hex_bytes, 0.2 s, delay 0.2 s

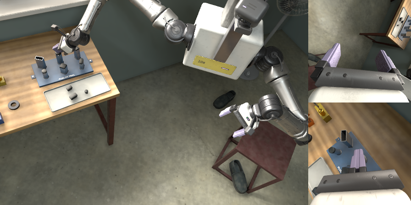R -351 1057 922, -75 66 2, 2 0 100, 0. L 461 857 449, -56 83 -4, -63 -39 67, 94. Camera 1175, 14 85 51, 99 -16 0

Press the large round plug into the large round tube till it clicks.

8037FF7FD800800800930800800800800800800000
